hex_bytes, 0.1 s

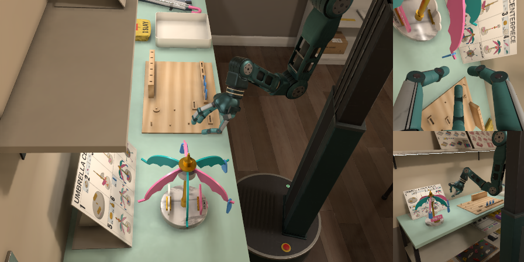R 82 947 939, -70 70 -14, -58 -44 69, 42, tips 0 -29 153, 25 14 152, -25 14 152. Base. Camera 1183, 5 72 69, 100 -7 0

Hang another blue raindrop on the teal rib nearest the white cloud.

70C8ED863721849683B87800800800800800800800800800800800800
